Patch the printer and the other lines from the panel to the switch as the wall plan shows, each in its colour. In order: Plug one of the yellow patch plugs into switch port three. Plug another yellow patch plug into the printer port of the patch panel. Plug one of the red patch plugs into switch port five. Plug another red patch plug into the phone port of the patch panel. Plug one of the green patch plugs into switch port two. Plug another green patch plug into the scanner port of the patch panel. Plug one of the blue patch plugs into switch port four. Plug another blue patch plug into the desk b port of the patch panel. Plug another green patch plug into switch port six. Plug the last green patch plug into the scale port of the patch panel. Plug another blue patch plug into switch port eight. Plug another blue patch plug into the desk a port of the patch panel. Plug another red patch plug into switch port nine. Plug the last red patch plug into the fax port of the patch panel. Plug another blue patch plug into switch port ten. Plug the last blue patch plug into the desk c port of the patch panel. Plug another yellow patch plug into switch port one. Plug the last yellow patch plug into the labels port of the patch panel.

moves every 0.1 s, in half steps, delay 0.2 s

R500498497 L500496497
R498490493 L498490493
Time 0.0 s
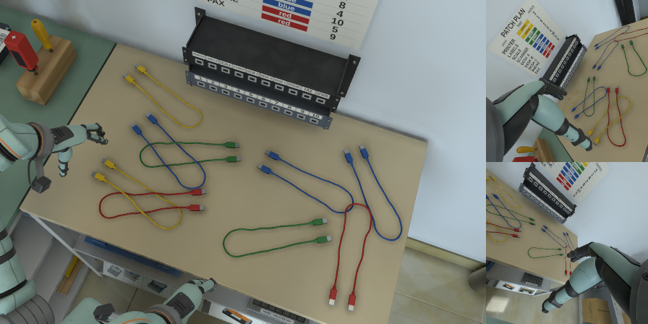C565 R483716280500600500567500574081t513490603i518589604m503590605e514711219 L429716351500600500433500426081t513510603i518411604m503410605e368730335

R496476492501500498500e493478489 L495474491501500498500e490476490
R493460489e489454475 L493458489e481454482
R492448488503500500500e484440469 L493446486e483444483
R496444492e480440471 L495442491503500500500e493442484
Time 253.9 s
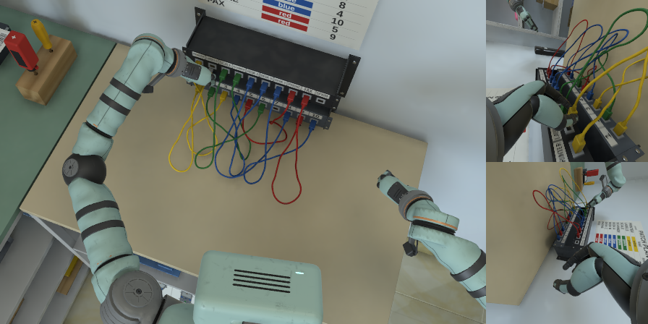C565 R592743352543574552423500564013t513521604i513558605m506536562e637724259 L485753424519583552406500534004t513472604i514449605m506462553e422741353

L498498499t501495499i500504499m500501501
Lm500501502
Lt501495499
Lm500500502
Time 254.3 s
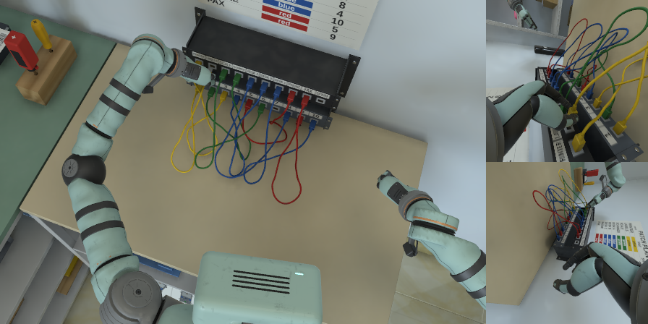C565 R592743351543574552423500564013t513521604i513558605m506536562e637724259 L485753424518583553406500533005t513472604i513449605m506462553e422741353

hold
hold
hold
hold
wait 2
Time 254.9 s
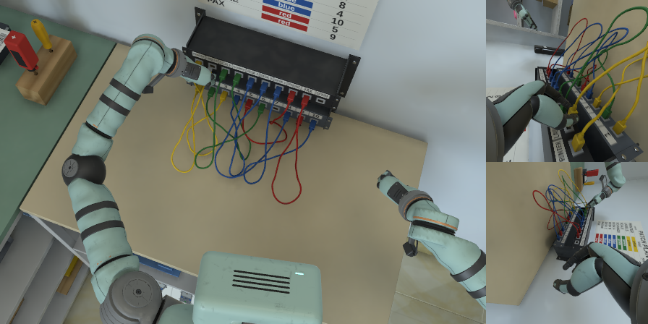C565 R592743351543574552423500563013t513521604i513558605m506536562e637724259 L485753424518583553406500533004t513472604i513449605m506463555e422741353

L500496497
L500494500493506505500
L500494503490510510500
L503494503492506506500
L503494503
L502496504
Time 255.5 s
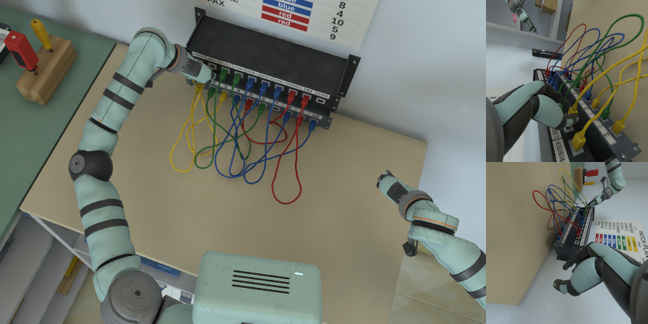C565 R592743351543574552423500564013t513521604i513558605m506536562e637724260 L485753425517586548407498537004t513472604i513449605m506463555e426740354

L501498506
L502498507
L503496505
L503496503502500501500
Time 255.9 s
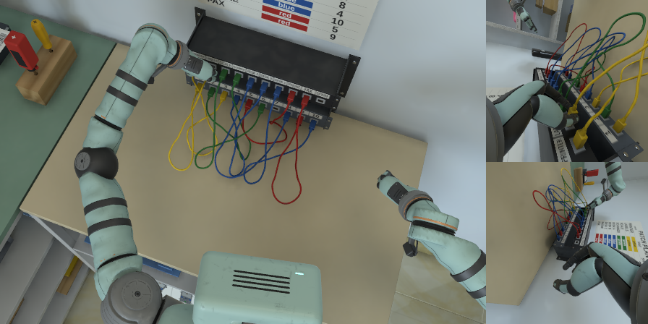C565 R592743351543574552423500563013t513521604i513558605m506536562e637724259 L485753426517587547407498538004t513472604i513449605m506463555e429739355

Lt499494498i501506498
Lt499493498i501508498m500500499
Lt499492497i502509497
Lt499490497i502510497m500500498
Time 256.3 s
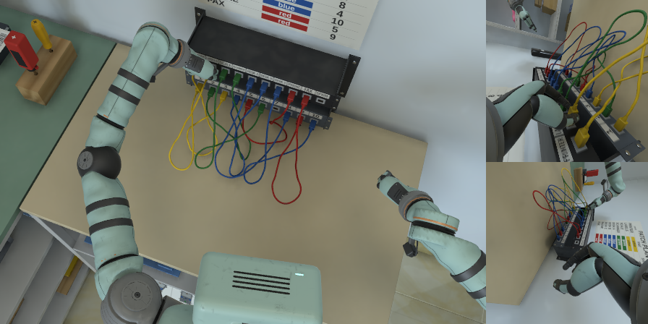C565 R592743351543574552423500563013t513521604i513558605m506536562e637724260 L486753427517587547407497538004t514472604i513449605m506463555e430738356

Li502511496
Lt499489496
hold
Lm500499499
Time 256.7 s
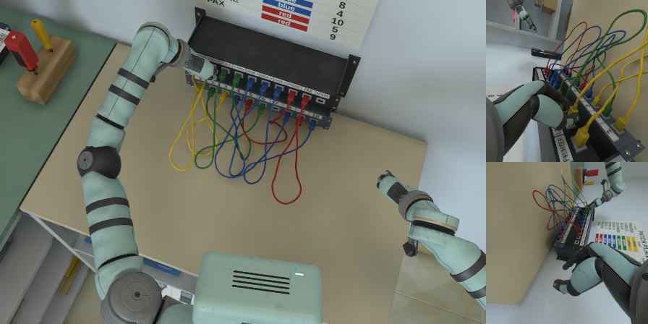C565 R592743351543574552423500563013t513521604i513558605m506536562e637724260 L486753427516587547407497537004t514472604i514450605m506463553e430738356

hold
Lt499486496i502513495
L498496499t500477491i503522490m500500501
L500496500t502471486i505528485
L500496503
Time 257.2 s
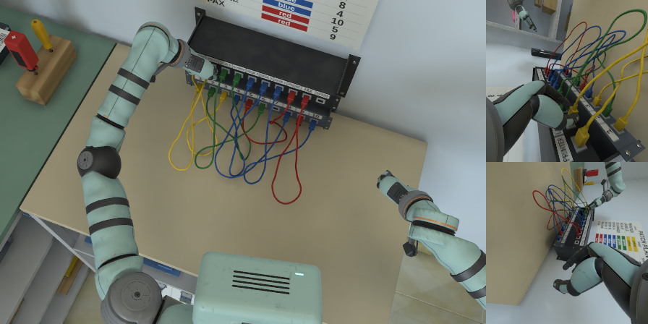C565 R592743351543574552423500563013t513521604i513558605m506536562e637724260 L486753427516587547407497537004t514472604i514450605m506462552e430738356

Lt502471485
L500498503m500500499
L499500507
L501500511
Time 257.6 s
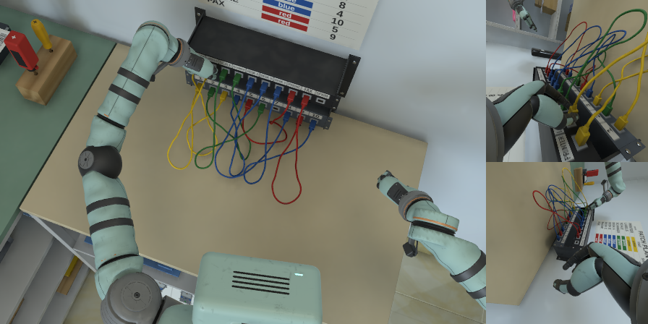C565 R592743351543574552423500563013t513521604i513558605m506536562e637724260 L486752428517587547407497538002t514471604i514450605m506462553e431738356

L501498511t501473486
L503498513
L502500517
L503500518
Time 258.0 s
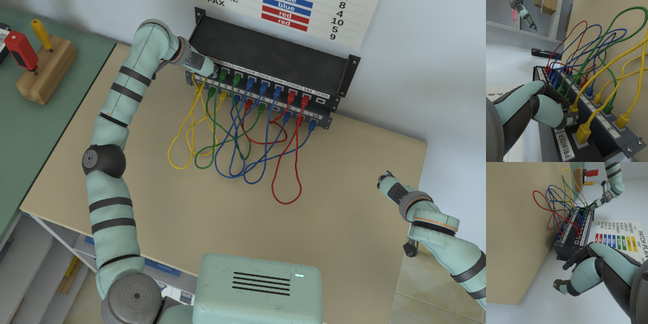C565 R592743351543574552423500564013t513521604i513558605m506536562e637724260 L486752429517587547407497538002t515470604i514449605m506462553e433737357

L503502518t500473486
L503502515
hold
hold
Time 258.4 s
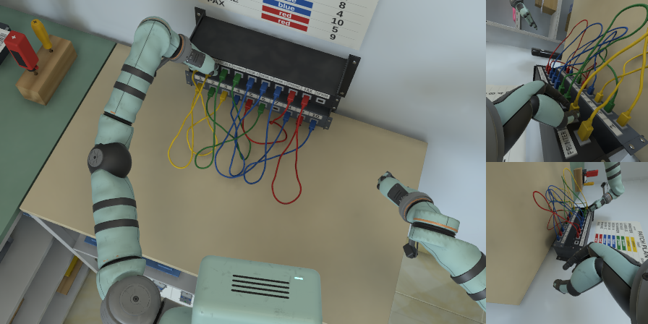C565 R592743351543574552423500563013t513521604i513558605m506536562e637724260 L486752430517587547408497538002t519469603i514449605m506462552e437736358

hold
hold
hold
hold
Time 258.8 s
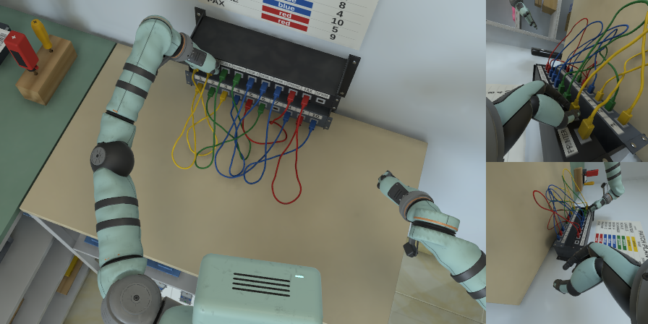C565 R592743351543574552423500564013t513521604i513558605m506536562e637724260 L487752431517587547408497538001t520469603i513449605m506462552e437736358

hold
hold
hold
L500502500t498477490i504526488
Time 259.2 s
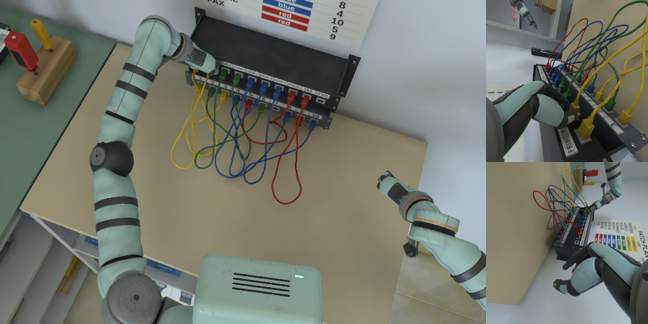C565 R592743351543574552423500563013t513521604i513558605m506536562e637724260 L487752431517587547408497538001t520469603i513449605m506462552e437736358

L501502496t499490496i502512496
L501500493t501500500i500499500
L498500490t500501500
L496500486i499498500
